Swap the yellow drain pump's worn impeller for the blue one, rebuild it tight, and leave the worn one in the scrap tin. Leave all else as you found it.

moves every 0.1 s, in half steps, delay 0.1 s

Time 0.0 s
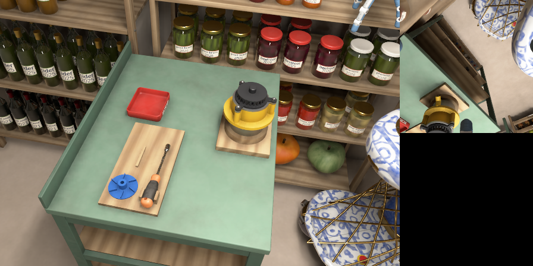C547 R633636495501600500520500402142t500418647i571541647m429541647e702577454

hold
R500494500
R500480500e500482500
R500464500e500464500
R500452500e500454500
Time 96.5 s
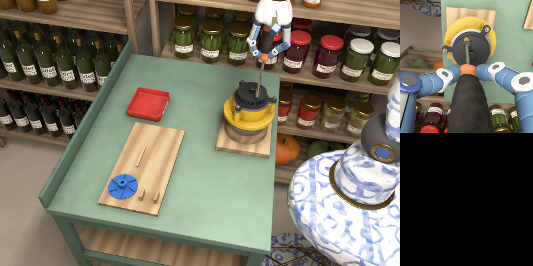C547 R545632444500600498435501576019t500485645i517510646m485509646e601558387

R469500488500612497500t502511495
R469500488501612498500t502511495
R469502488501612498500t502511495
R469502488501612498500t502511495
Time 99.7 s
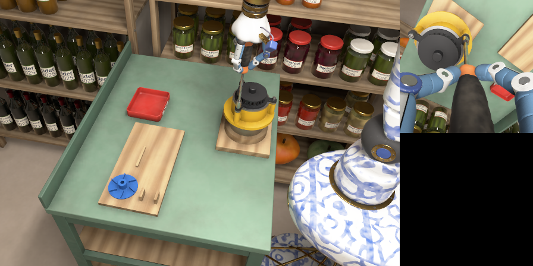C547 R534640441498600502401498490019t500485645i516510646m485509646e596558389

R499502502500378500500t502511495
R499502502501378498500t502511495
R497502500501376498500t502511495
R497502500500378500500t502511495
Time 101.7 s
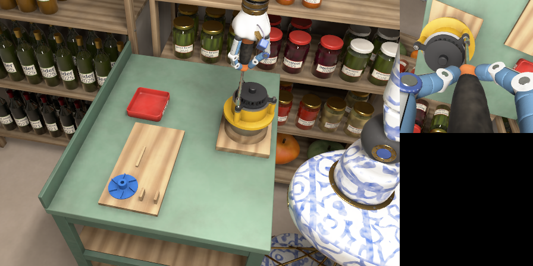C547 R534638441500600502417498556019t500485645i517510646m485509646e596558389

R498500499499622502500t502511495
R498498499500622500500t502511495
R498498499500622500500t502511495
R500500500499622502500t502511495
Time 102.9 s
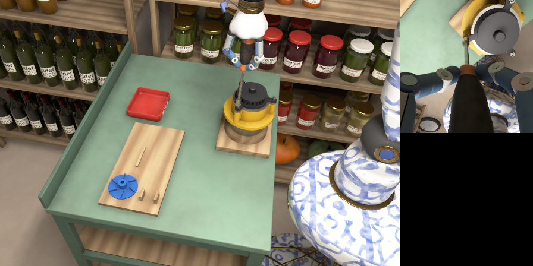C547 R534638441502600498600498501019t500485646i516510646m485509646e592559390

Rt502511495
Rt502511495
R502500501t502511494
R502508501t502511494
R502516501500492500500t502511494
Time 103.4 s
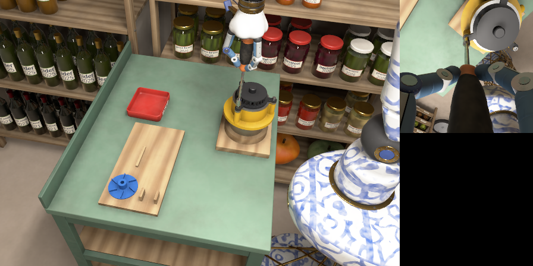C547 R534638441502600498600498499019t500485645i517510646m485509646e592559390

R502512501500450500500t502511495
R500504500500406500500t502511495
R501502498500384500500t502511495
R501502498500376500500t502511495
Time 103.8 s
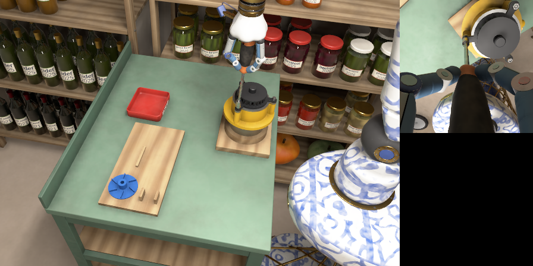C547 R534640441503600499591498542019t500485645i516510646m485509646e593559390

R501502498502374501500t502511495
R502502501502376501500t502511495
R502502501501376498500t502511495
R502502501501376498500t502511495
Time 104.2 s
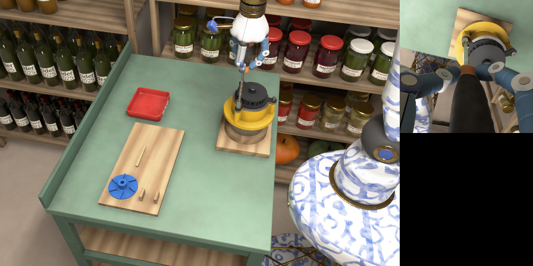C547 R534640441501600502523498597019t500485645i516510646m485509646e594559389

R502502501501376498500t502511495
R502502501500378500500t502511495
R500502503500376500500t502511495
R499502502501376498500t502511495
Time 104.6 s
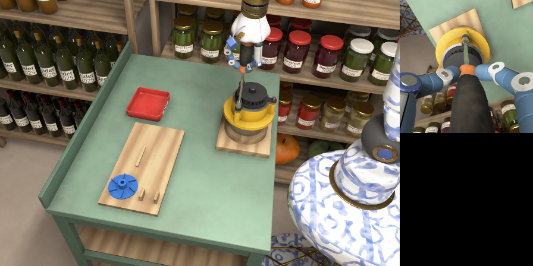C547 R534640441500600502439498579019t500485645i516510646m485509646e595558389

R499502502501376498500t502511495
R499502502501376498500t502511495
R500502503500376500500t502511495
R499502502500376500500t502511495
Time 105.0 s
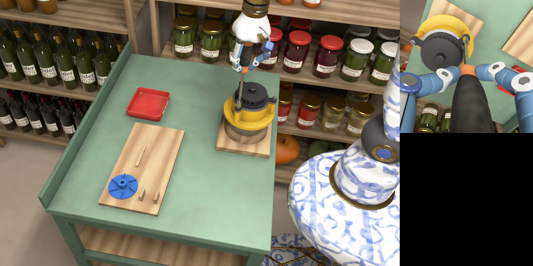C547 R534640441498600502400498502019t500485645i516510646m485509646e596558389

R499502502501376498500t502511495
R497502500501376498500t502511495
R497502500500376500500t502511495
R499502502500376500500t502511495
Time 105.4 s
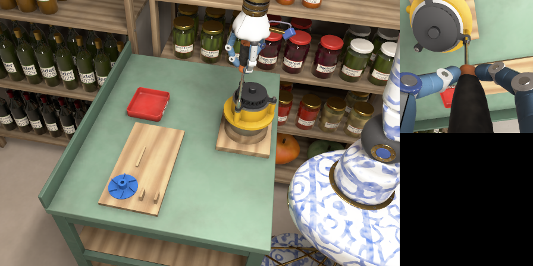C547 R534640442498600499436498423019t500485645i516510646m485509646e595559390

R500502500500376500500t502511495
R498500499500386500500t502511495
R498494499500426500500t502511495
R500486500502480501500t502511495
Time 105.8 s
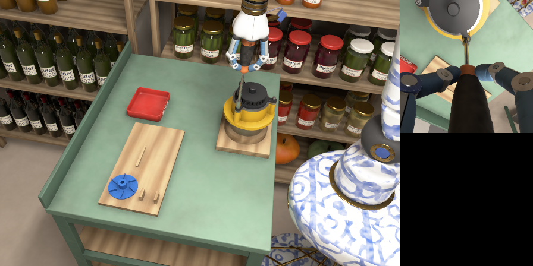C547 R534640441499600497514497401019t500485646i517510646m485509646e594559391

R502486501502544501500t502511495
R502492501500594500500t502511494
R500498500498618499500t502511494
R501500498500622500500t502511494
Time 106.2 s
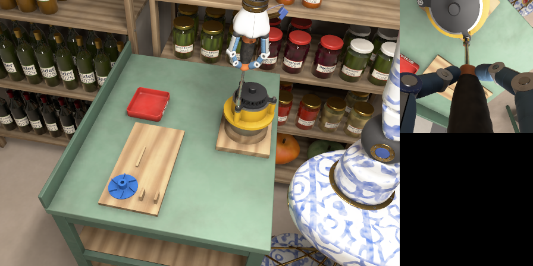C547 R534638442498600498474498403019t500485646i516510646m485509646e595559390

R501500498500622500500t502511495
R501498498499622502500t502511495
R500498500499624502500t502511495
R501498498499624502500t502511495
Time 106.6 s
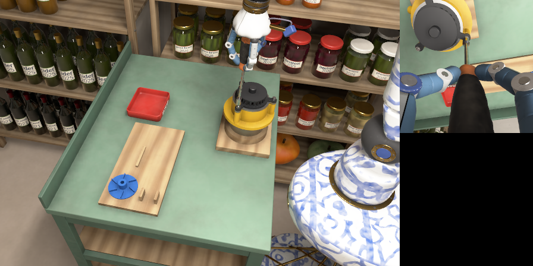C547 R534638442497600501409498459019t500485646i516510646m485509646e596558389

R501500498500622500500t502511495
R501500498498622499500t502511495
R501500498497622500500t502511495
R500500500499622502500t502511494
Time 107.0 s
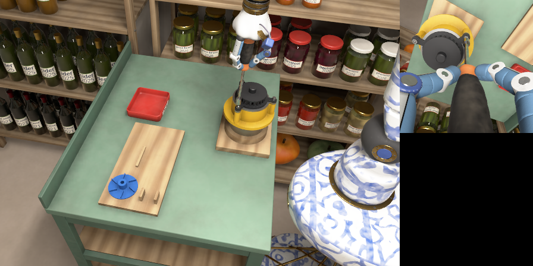C547 R534638441499600502411498546019t500485646i516510646m485509646e596558388

R498498499500622500500t502511494
R498498499500622500500t502511494
R498500499500622500500t502511495
R500500500499622502500t502511495
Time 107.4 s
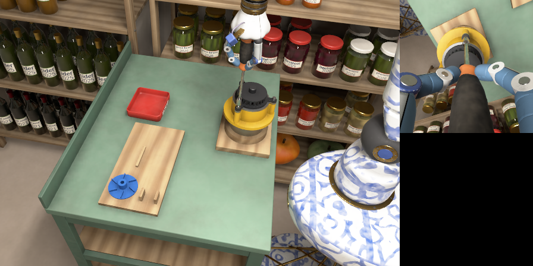C547 R534638441501600502480498598019t500485645i516510646m485509646e595559389

R498498499499622502500t502511495
R498498499500622500500t502511495
R497500500500624500500t502511495
R499500502500624500500t502511495
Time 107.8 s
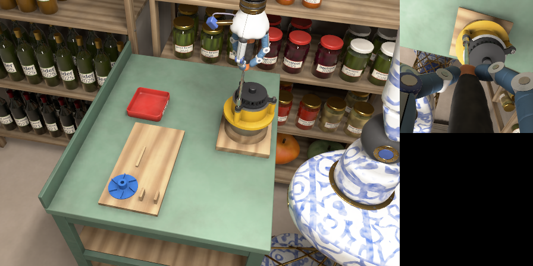C547 R534638441503600500564498577019t500485646i516510646m485509646e593559389

R499498502500622500500t502511494
R500498500500614500500t502511494
R500500500500572500500t502511494
R500500500500528500500t502511495
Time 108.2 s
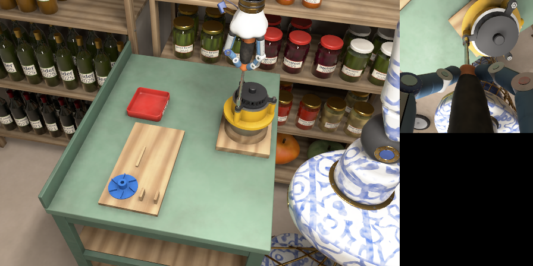C547 R534638441502600498600498504019t500485645i516510646m485509646e593559390

Rt502511495
Rt502511495
Rt502511495
R502508501t502511495
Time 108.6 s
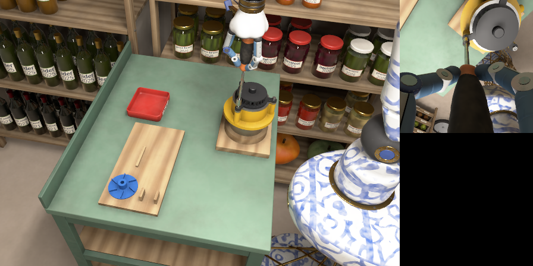C547 R534638441502600498600498499019t500485646i516510646m485509646e592559390

R502514501500492500500t502511495
R500512500500450500500t502511495
R501504498500406500500t502511494
R501502498501382498500t502511494
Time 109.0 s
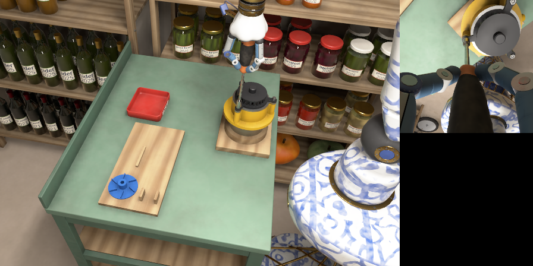C547 R534640441503600499595498533019t500485646i516510646m485509646e592559390

R500502500503376500500t502511495
R500500500500376500500t502511495
R503500500500376500500t502511495
R503502500501376498500t502511495
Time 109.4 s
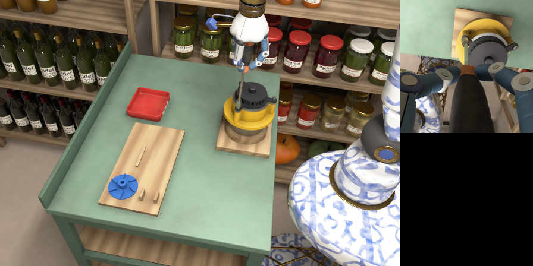C547 R534640441502600502533498594019t500485645i517510646m485509646e594559389

R503500500501378498500t502511495
R502500501501378498500t502511495
R500500503500378500500t502511495
R500498503500378500500t502511495
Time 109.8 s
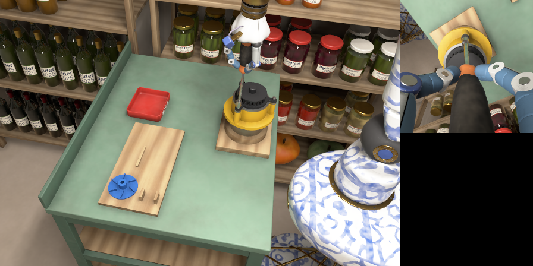C547 R534640441500600503448497585019t500485646i516510646m485509646e595558388

R500498503501378498500t502511495
R499498502501378498500t502511495
R500498500501378498500t502511495
R500498500500378500500t502511495
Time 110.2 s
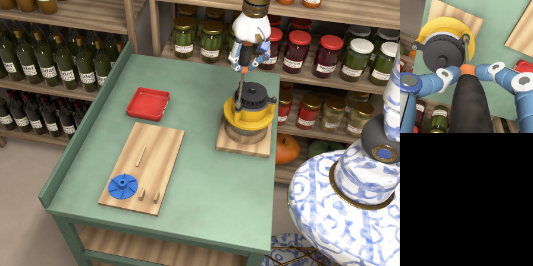C547 R534640441498600502401498513019t500485646i516510646m485509647e596558389

R500498503500376500500t502511495
R499500502503376500500t502511495
R497498500503378500500t502511494
R499498502501378498500t502511495
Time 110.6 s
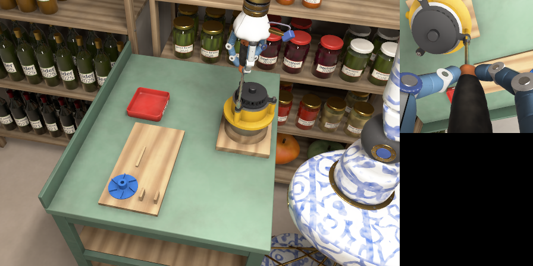C547 R534640442497600500428498430019t500485646i516510646m485509647e595558389

R499500502500378500500t502511495
R498498499500378500500t502511495
R498498499501386498500t502511495
R500492500503426500500t502511494
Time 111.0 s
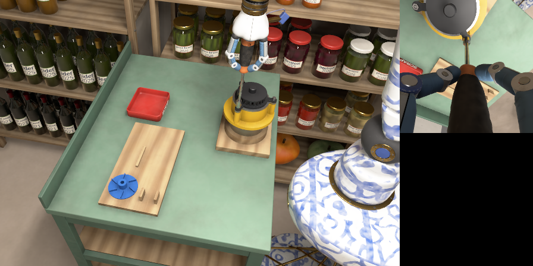C547 R534640442499600497507498400019t500485646i516510646m485509647e594559390

R500484500502480501500t502511494
R501486498499544502500t502511494
R500492500499596502500t502511495
R502498501499618502500t502511495
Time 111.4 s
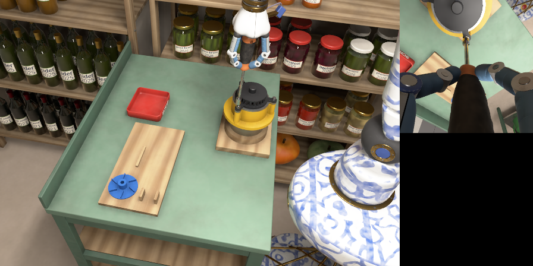C547 R534637442498600498485498401019t500485645i516510646m485509647e595559390

R503498500497622500500t502511495
R503498500497622500500t502511495
R500500500500622500500t502511495
R501500498500622500500t502511495
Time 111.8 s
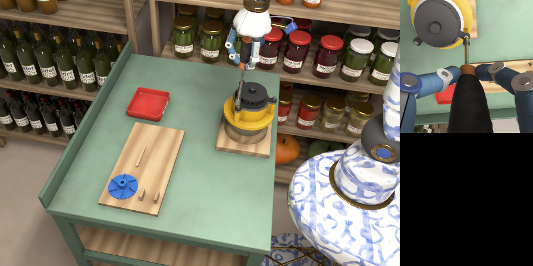C547 R534637442497600500414497450019t500485646i516510646m485509647e596558389

R501498498499622502500t502511495
R501498498497622500500t502511495
R501500498497622500500t502511495
R500500497500622500500t502511494
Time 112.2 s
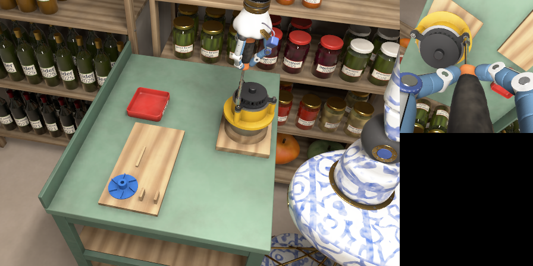C547 R534637441498600502407498536019t500485646i516510646m485509647e596558388

R498500499500622500500t502511494
R498498499499622502500t502511494
R500500500499622502500t502511495
R500500500499622502500t502511495
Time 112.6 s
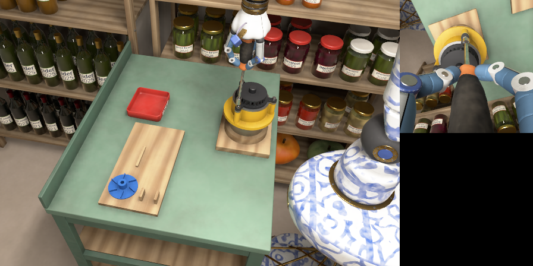C547 R534637441501600503469498595019t500485645i516510646m485509647e595558388

R498498499500622500500t502511495
R498498499500624500500t502511495
R498498499499624502500t502511495
R499500502499622502500t502511495
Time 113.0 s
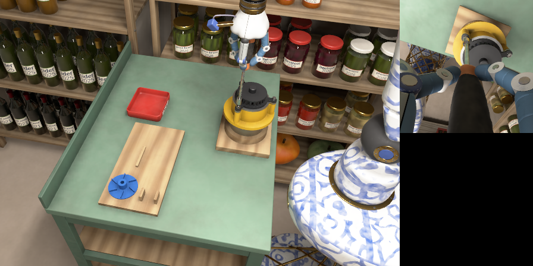C547 R534637441503600501555498583019t500485646i516510646m485509647e594559389

R499500502499622502500t502511495
R499500502500622500500t502511495
R500498500500614500500t502511495
R500498500500572500500t502511495
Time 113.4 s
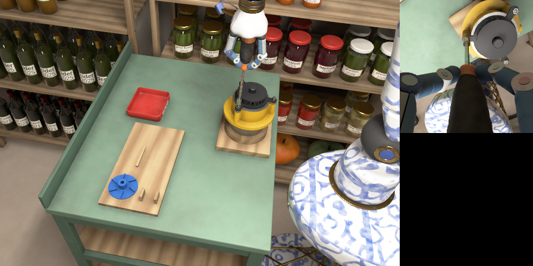C547 R534637441503600499599498511019t500485646i516510646m485509647e593559389

R500498500500528500500t502511494
Rt502511494
Rt502511495
R500500500t502511495
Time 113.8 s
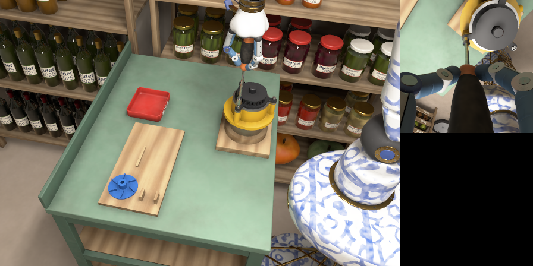C547 R534637441502600498600498499019t500485645i516510646m485509647e593559389

R500508500t502511495
R500516500499492502500t502511495
R500512500500450500500t502511495
R500504500500406500500t502511495
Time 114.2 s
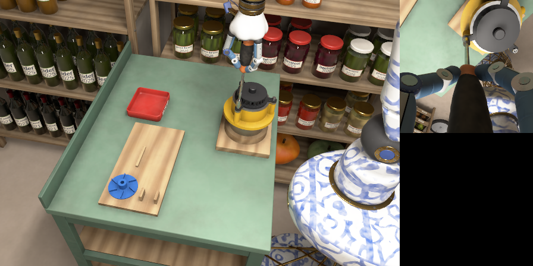C547 R534640441502600499599498513019t500485646i516510646m485509646e592559390

R501502498500382500500t502511495
R501502498500378500500t502511495
R503500500501378498500t502511495
R503498500501378498500t502511495
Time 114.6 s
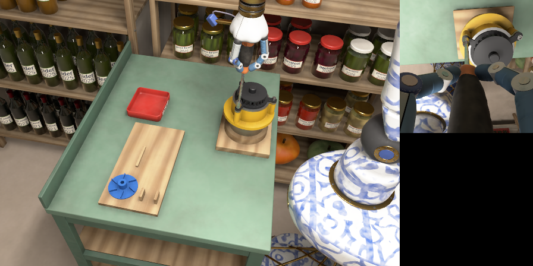C547 R534640441503600501554498584019t500485646i516510646m485509647e593559389

R500498500500378500500t502511494
R502498501500378500500t502511494
R502498501500378500500t502511495
R502498501500378500500t502511495
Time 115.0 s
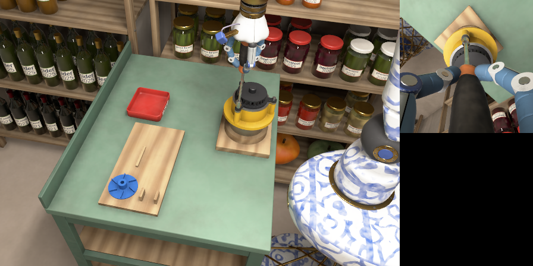C547 R534640441501600502468498595019t500485645i516510646m485509647e595559389

R502498501503378500500t502511495
R500498503503378500500t502511495
R500498503501378498500t502511495
R499498502501376498500t502511495
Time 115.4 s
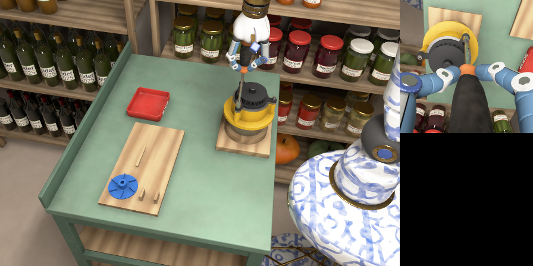C547 R534640442499600503406498534019t500485646i516510646m485509647e596558389

R499498502500376500500t502511495
R500498500500378500500t502511495
R499498502501378498500t502511494
R499498502503378500500t502511494
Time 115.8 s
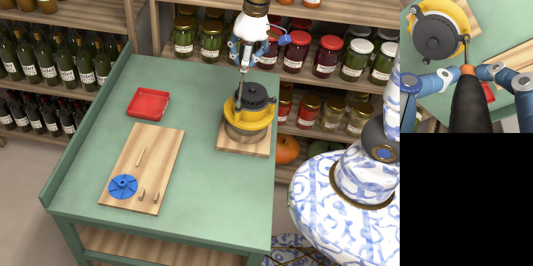C547 R534640442497600500415498448019t500485646i516510646m485509647e595558389

R499498502502378501500t502511495
R498498499500376500500t502511495
R498498499501376498500t502511495
R498498499503386500500t502511495
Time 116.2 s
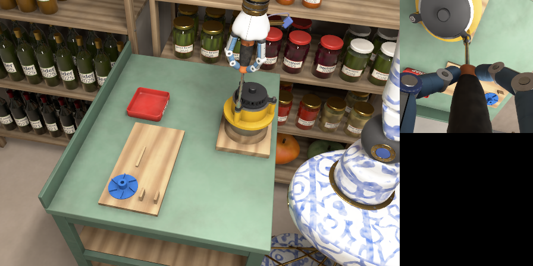C547 R534640442498600498487498401019t500485646i516510646m485509647e594559390

R500490500502428501500t502511495
R500484500500480500500t502511494
R500486500500544500500t502511494
R502494501500594500500t502511495
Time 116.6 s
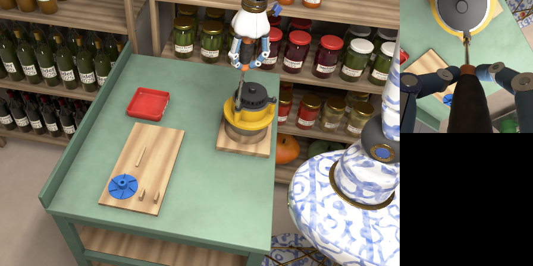C547 R534637442498600498506498400019t500485645i516510646m485509647e595559390

R503498500499618502500t502511495
R503498500499622502500t502511495
R501498498499622502500t502511495
R500498500497622500500t502511495
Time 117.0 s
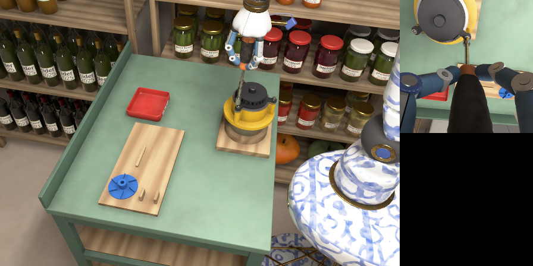C547 R534637442497600500427498432019t500485646i516510646m485509647e596558389

R500500500497622500500t502511495
R501500498500622500500t502511494
R501500498500622500500t502511494
R501498498499622502500t502511495i475490486
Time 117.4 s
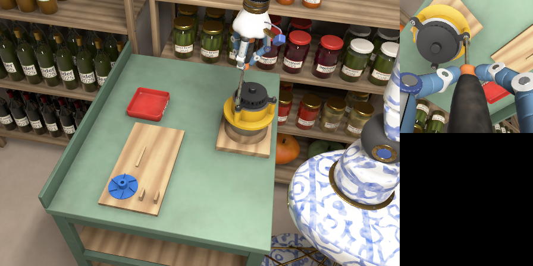C547 R534637441498600503401498514019t500485645i516510646m485509647e596558388

R498498499499624502500t502511495
R500498497497622500500t502511495
R500500497497622500500t502511494
R500500500500622500500t502511494
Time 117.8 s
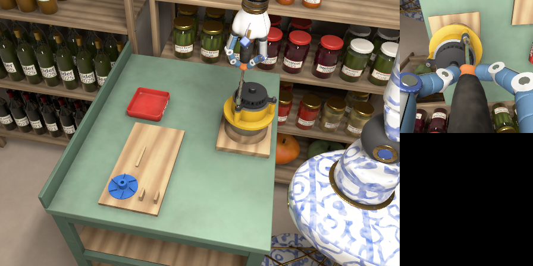C547 R534637441500600502449498586019t500485646i517510646m485509647e595558388

R500500500500624500500t502511494
R498498499499622502500t502511495
R497498500499622502500t502511495
R499498502500622500500t502511495
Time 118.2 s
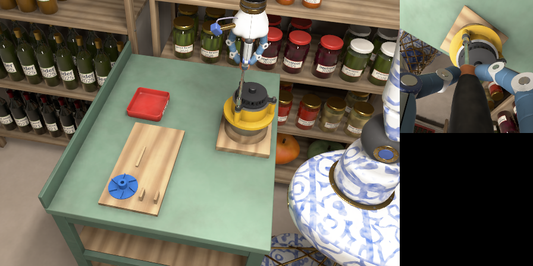C547 R534637441502600501535498594019t500485646i517510646m485509647e594559389

R500500500500622500500t502511495
R498500499500622500500t502511495
R499500502499622502500t502511494
R499498502499614502500t502511494
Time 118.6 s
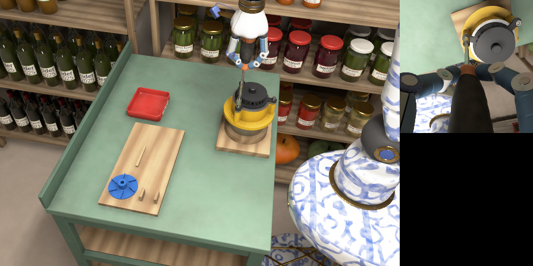C547 R534637441502600499595498531019t500485646i517510646m485509647e593559390

R500498500500574500500t502511494
Rt502511495
Rt502511495
R500498500500500500500t502511495
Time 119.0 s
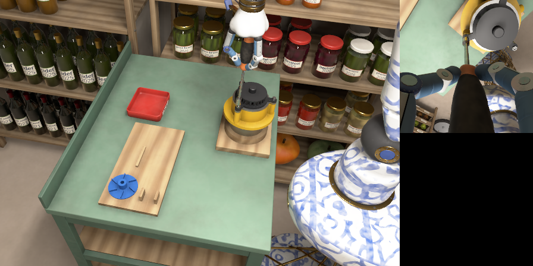C547 R534637441502600498600498499019t500485646i517510646m485509647e593559389

Rt502511495m526492485
Rt502511495
R499502502t502511494
R500510500t502511494
R500516500500492500500t502511494
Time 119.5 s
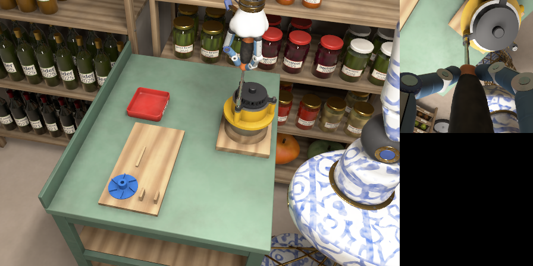C547 R534638441502600498600498499019t500485645i517510646m485509647e592559390

R501510498500450500500t502511495
R501504498501406498500t502511495
R503502500501382498500t502511495
R503502500500376500500t502511495
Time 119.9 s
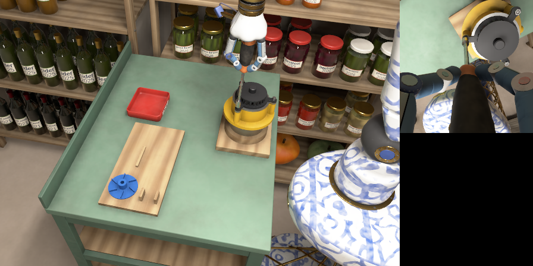C547 R534639441503600500585497553019t500485645i517510646m485509647e593559389

R502502501500376500500t502511495
R502502501500378500500t502511495
R500502500501378498500t502511495i474490485
R503502500501378498500t502511495
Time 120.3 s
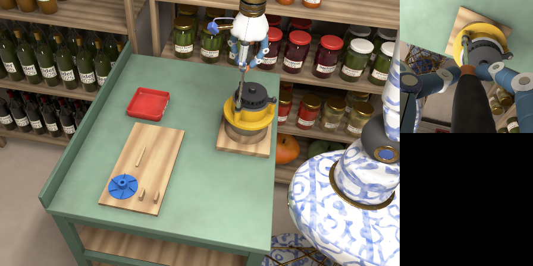C547 R534639441502600502512498599019t500485645i517510646m485509647e594559389

R502502501501378498500t502511495
R502502501500376500500t502511495
R500502503500376500500t502511495
R500502503501376498500t502510495
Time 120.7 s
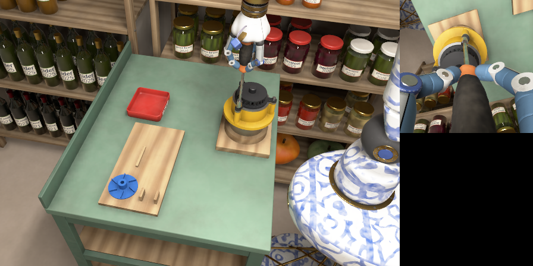C547 R534639441499600503430498571019t500485645i517510646m485509647e596558388

R500502503501378498500t502510495m526491484
R500502503500378500500t502510495
R500502503500376500500t502511495
R499502502501376498500t502511495
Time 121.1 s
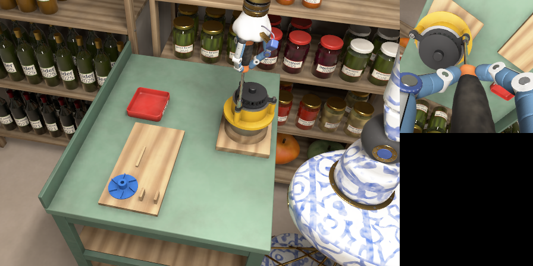C547 R534639442497600501401497490019t500485645i517510646m485509646e596558389

R499502502501378498500t502511495
R499502502500378500500t502510495
R499502502500378500500t502511495
R497502500502378501500t502511495
